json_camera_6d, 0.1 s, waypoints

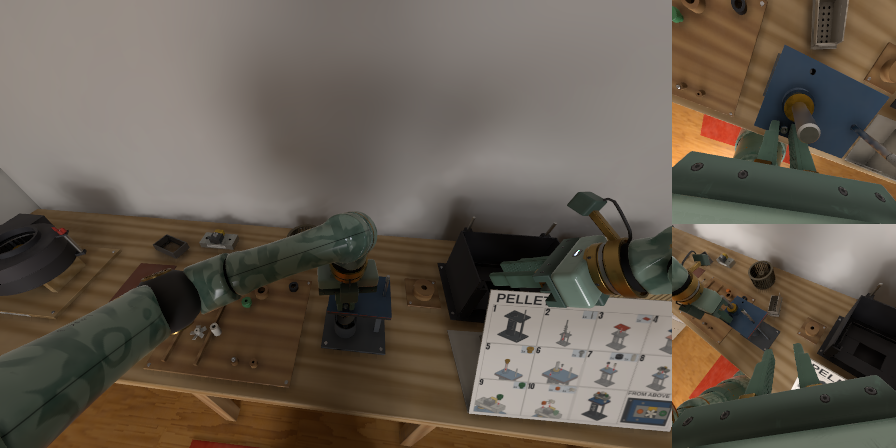R 283 82 429, -40 22 89, 79 -42 46, 27. L 21 173 557, -1 74 67, 100 -4 5, 15. Base. Camera 698, 0 -74 -67
{"right": {"position": [0.283, 0.082, 0.429], "rotation": [-0.470, -0.883, 0.005, 0.786, -0.416, 0.457], "gripper": 0.027}, "left": {"position": [0.021, 0.173, 0.557], "rotation": [-0.069, -0.673, 0.737, 0.998, -0.042, 0.055], "gripper": 0.015}, "base": [0.000, 0.000, 0.000]}

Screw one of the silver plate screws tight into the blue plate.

{"right": {"position": [0.283, 0.082, 0.428], "rotation": [-0.468, -0.884, 0.008, 0.789, -0.414, 0.455], "gripper": 0.027}, "left": {"position": [0.021, 0.173, 0.557], "rotation": [-0.848, -0.361, 0.388, 0.530, -0.568, 0.630], "gripper": 0.015}, "base": [0.000, 0.000, 0.000]}
